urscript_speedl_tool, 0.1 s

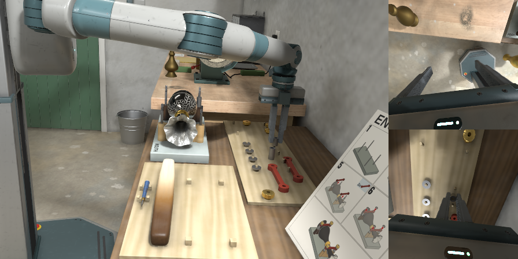R 278 388 1075, 0 100 0, 100 0 2, 17. L -240 159 1628, 0 100 0, 27 0 -96, 128. Base. Camera 1237, 2 33 94, 100 -5 0

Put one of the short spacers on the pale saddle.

speedl(in_tool([0.001, -0.151, -0.145, 0.00, 0.00, 0.00]), a=5) # right
rq_move(226) # right
speedl(in_tool([0.000, 0.000, 0.000, 0.00, 0.00, 0.00]), a=5) # left
rq_move(0) # left
set_base([0.000, 0.000, 0.00])
